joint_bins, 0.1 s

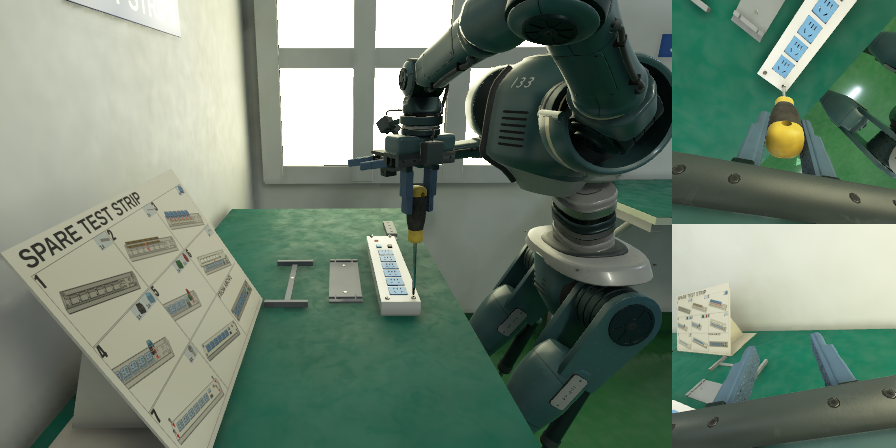R joints -51 55 29 136 -47 3 -77, 397 -294 204, 90 44 -6, 44 -90 -2, 58. L joints 126 44 -116 132 -70 74 13, 315 152 207, -1 0 -100, -91 -41 1, 32. Torso joints 387. Base. Camera 453 887 402, 0 -96 -30, -100 0 0

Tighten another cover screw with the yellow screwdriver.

128 127 128 128 128 129 128 135 132 127 123 128 129 125 168 0 128 128 128 128
